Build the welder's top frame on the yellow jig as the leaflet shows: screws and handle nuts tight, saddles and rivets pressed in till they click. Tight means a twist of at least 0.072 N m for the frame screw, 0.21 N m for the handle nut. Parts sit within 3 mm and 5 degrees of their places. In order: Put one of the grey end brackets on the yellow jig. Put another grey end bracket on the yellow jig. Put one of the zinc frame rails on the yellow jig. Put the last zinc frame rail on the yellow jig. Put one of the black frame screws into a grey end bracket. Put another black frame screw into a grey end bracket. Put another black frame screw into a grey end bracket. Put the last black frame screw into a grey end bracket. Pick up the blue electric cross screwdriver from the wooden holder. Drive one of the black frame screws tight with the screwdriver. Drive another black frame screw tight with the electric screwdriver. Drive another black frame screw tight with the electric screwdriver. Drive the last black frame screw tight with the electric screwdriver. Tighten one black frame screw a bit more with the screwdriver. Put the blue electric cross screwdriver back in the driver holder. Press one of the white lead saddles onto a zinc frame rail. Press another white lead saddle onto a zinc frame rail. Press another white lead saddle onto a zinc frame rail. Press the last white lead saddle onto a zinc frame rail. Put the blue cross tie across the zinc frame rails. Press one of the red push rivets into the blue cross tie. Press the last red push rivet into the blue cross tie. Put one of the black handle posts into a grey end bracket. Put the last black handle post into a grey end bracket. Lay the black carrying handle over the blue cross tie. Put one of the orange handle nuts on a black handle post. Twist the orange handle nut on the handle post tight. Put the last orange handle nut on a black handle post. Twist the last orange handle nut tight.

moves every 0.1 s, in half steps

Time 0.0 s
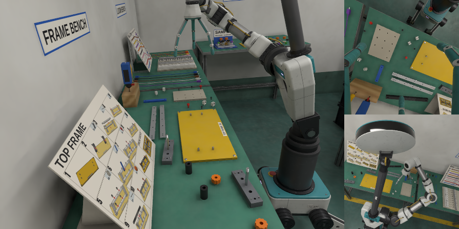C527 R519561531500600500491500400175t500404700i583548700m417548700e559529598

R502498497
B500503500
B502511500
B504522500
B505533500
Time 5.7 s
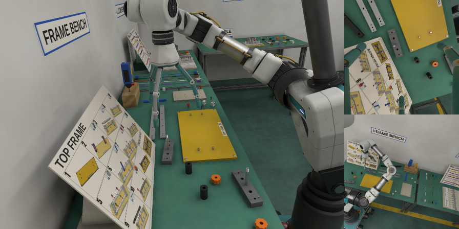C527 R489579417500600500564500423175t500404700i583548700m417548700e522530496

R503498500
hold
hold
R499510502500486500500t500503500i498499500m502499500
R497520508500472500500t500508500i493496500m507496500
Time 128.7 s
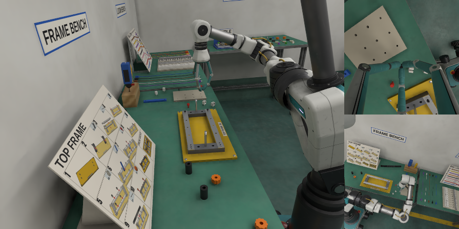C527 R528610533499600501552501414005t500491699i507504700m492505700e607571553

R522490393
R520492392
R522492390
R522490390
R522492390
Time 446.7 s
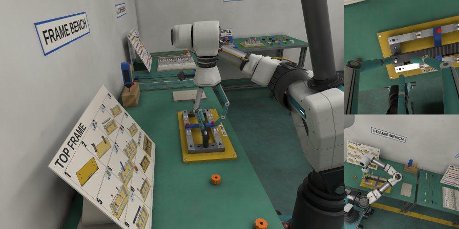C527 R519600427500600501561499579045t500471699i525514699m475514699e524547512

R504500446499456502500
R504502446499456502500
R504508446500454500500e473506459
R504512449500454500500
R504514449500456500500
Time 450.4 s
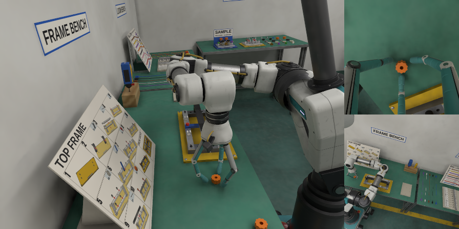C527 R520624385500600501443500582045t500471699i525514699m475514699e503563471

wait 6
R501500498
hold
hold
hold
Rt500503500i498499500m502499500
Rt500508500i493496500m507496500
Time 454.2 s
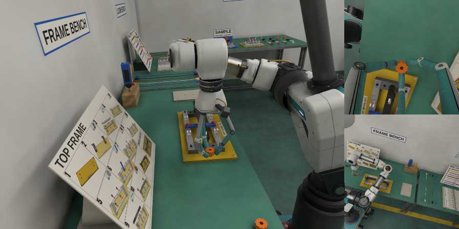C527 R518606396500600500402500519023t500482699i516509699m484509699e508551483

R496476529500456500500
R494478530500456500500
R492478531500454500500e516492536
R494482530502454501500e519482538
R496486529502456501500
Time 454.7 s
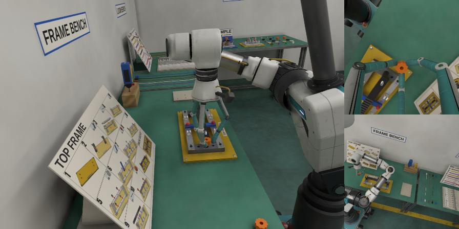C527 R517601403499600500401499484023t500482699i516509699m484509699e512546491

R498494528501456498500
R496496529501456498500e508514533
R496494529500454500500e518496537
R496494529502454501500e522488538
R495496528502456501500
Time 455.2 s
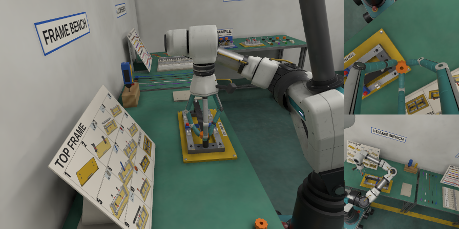C527 R516601410499600500413500451023t500482699i516509699m484509699e516546498

R498496528500456500500m507494497
R498496528500456500500
R496496529501454498500
R498496528502454501500
R498496528502456501500
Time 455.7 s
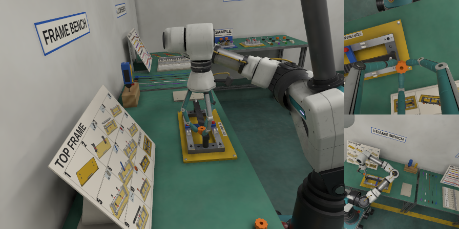C527 R515600417500600500435500424023t500482699i516509699m484508699e517549503

R499498526500456500500e510518527
R501500523501456498500
R503502517501462498500
R504500512502472501500
R504498505502484501500
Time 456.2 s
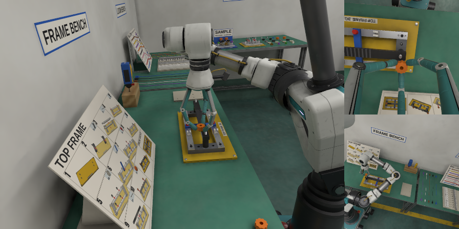C527 R515601423500600500461500408023t500482699i516509699m484508699e519553507

hold
R501498498
R500498497500500500500
hold
R502498497
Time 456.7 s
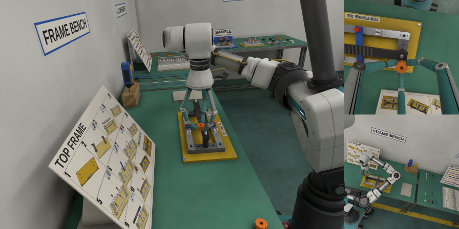C527 R515600423500600500464500407023t500482699i516509699m484508699e519553507

R507498497i495496499m507496498
R510500500
R516500502
R519500501
R520500499
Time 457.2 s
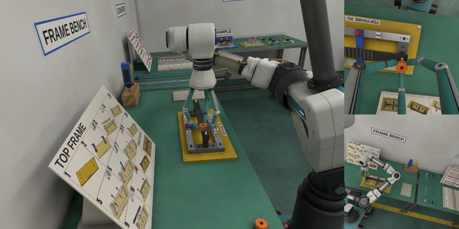C527 R517601424499600500464500407023t500482699i516509699m484509699e519553508

R517502500
R513502499
R507502497
hold
R502500497
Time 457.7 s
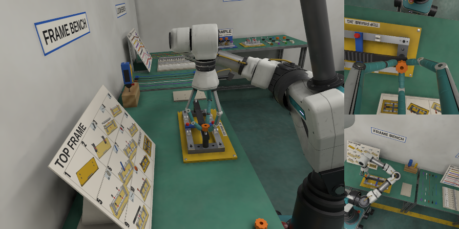C527 R519602424499600500464500407023t500482699i516509699m484509699e519553508

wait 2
R501500498
hold
R503502500
hold
R504502498
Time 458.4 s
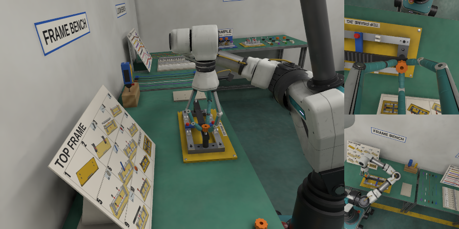C527 R519602424500600500464500407023t500482699i516509699m484509699e519554509

R502502497
Ri493496498m506495498
hold
R501498498
hold
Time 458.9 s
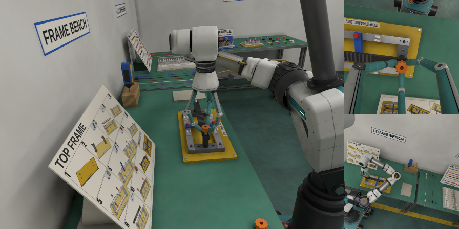C527 R519603424500600500464500407023t500482699i516509699m484509699e519554509

hold
hold
R502500497t500506499i494496498m506496498
hold
R502502497
hold
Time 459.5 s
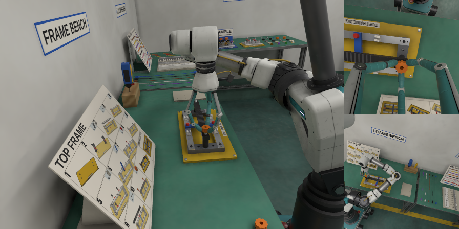C527 R519603424500600500464500407021t500483699i515509699m485508699e519554509

R503500500
hold
hold
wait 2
R502500497
hold
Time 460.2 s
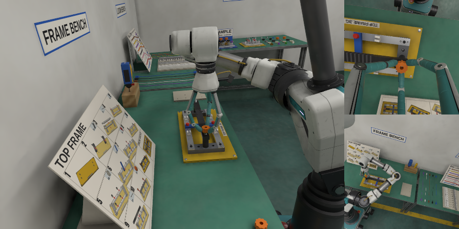C527 R519603424500600500464500407021t500483699i515509699m485508699e519555509

R502502497
hold
Ri494495497m507497498
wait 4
R501498498
hold
R501500498
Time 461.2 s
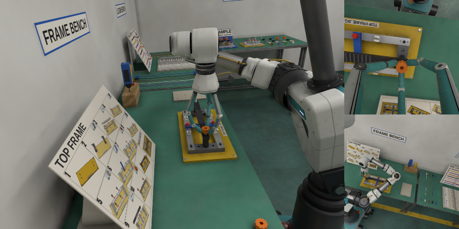C527 R519604424500600500464500407021t500484699i515509699m485508699e519555509

hold
hold
R502500497500510500500e506498509
R502500497500524500500
R501500498500542500500
R501500498500556500500i494495498
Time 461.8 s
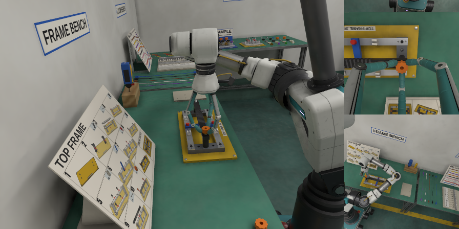C527 R519604424500600500448500414021t500484699i516507698m486509699e520554509

R501500498500572500500t500506498i493496498m506495498e514486512
R502500497499586502500t500507498i491496498m507493498
R502500497499594502500t500508497i489496497m507492497
R502500497500596500500t500507498i490497498m506493498e514480512
R501500498500598500500t500508498i490496497m508492497
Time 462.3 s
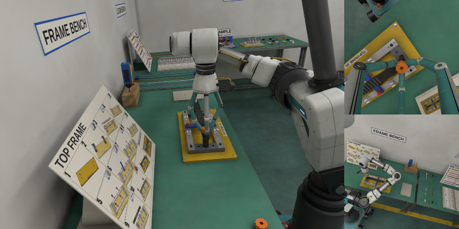C527 R519604423500600500406500465020t500484699i515507699m486509699e522549510

R501498498500598500500i489496497
R501498498500598500500t500508497m509492496e516478509
R502498497500598500500
R502500497500598500500
R501500498499596502500t500507498i491497497m506492497e519476508
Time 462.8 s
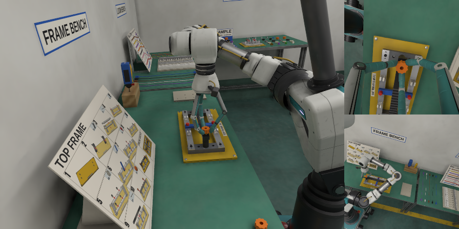C527 R518604423500600501405500532020t500484698i515507699m486509699e525543511

R501498498499596502500t500505499i493498498m504493498
R503498500500598500500t500506499i493498498m506493498
R503498500500598500500i493499498m505494498
R501498498500598500500i492498498m506494498e520474507
R502498497502598501500t500507497i491497497m507493497
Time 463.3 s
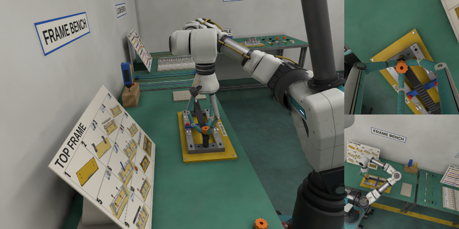C527 R518604424500600500459500591021t500483699i515508699m485508699e529537512

R501498498500598500500t500508497i490496497m508492497
R503498500500596500500t500507498i491496497m507493497e519476504
R504498498499596502500t500505499i494497498m506494498
R504498498500598500500
R504498498500598500500t500507498i492497498m507494498e519474501
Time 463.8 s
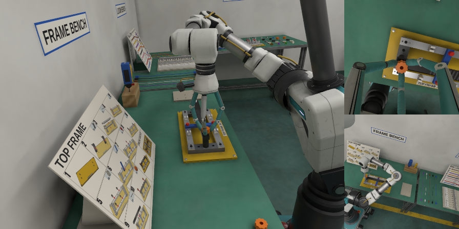C527 R518604424501600500533500594021t500483699i515508699m485508699e533531511

R501498498500598500500t500508498i490497497m507493497
R502498497502596501500t500506498i493498498m505494498
R502500497500596500500t500507498i492498498m506494498e521474498
R501498498500598500500t500506498i493498498m505494498
R501498498499598502500
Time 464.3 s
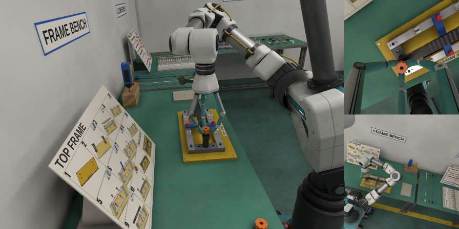C527 R518604425501600500585500553021t500483699i515508699m485508699e537524510

R502498497502598501500
R502498497500596500500e507492500
R502498497500598500500
R501498498500598500500e498506506
R502498497500598500500
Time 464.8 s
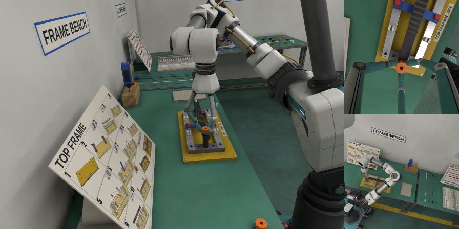C527 R518604425500600500598500481021t500483699i515508699m485508699e540520509

R502498497500596500500e493514507
R501498498500596500500
R501498498500598500500e497508505
R502498497502596501500e497508505
R502498497502586501500
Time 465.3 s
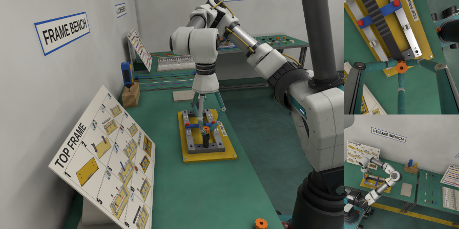C527 R519605425500600500553500415021t500483699i514508699m485508699e539520510

R501498498500574500500
R501496498500558500500i493496498m507494497
R502498497500542500500
R501498498500524500500
R501498498t500506499i494497498
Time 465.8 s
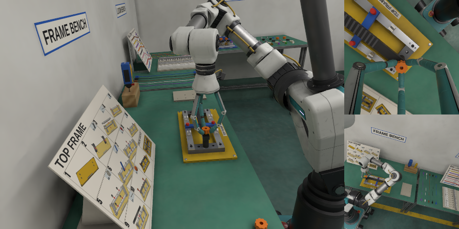C527 R519604424500600500520500402021t500483699i515508699m485508699e541518509

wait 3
Rt500503499i497499499m503497499
Rt500500499i500499500m500499500
Rt500499500i501500500m499500500
Rt500498500i501501500m499501500
Rt500498500i502501500m498501500
Rt500497500i502502500m497501500
Rt500494500i505503500m495503500
Ri504503500
Ri503503500m497502500
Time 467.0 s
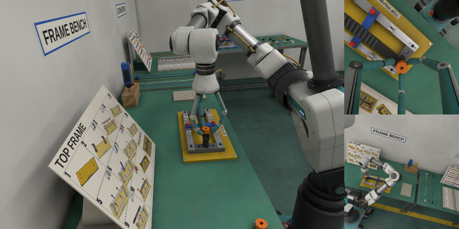C527 R519604424500600500519500402035t500475699i521511699m479512699e541519509

hold
Ri501501500
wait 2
R502498497500488500500
R502496497500472500500
R501496498500454500500
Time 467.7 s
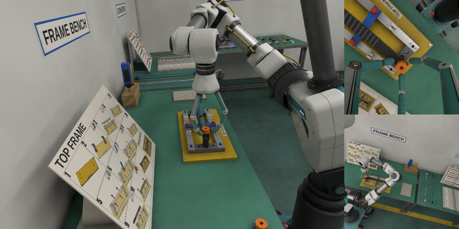C527 R519604424500600500526500403038t500474699i522513699m478513699e540519509

R501496498502440501500
R502498497502416501500e481528509
R502498497500394500500
R502498497500378500500
R501498498500372500500e475544511
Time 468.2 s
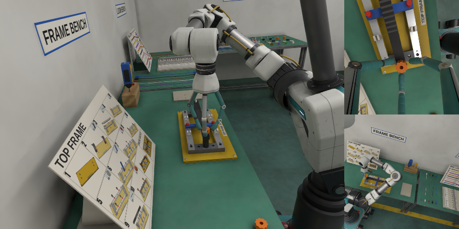C527 R519604425500600500581500441038t500474699i522513699m478513699e536526511

R501498498500370500500
R501498498500370500500
R501498498502372501500e477542505
R501498498502372501500
R502498497500370500500e482536504
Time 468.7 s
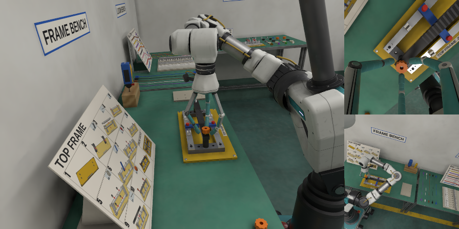C527 R518604425500600500593500535038t500474699i522513699m478513699e530534512

R502498497500370500500
R502498497500370500500
R504498498500372500500
R501498498502372501500e482540502
R501498498502370501500
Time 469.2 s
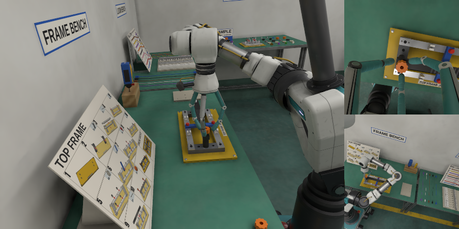C527 R518604424500600500521500598038t500474699i522513699m478513699e525543511

R502498497502370501500
R501500498501370498500e484540498
R501498498501370498500
R501496498500370500500
R502498497500370500500e496516502
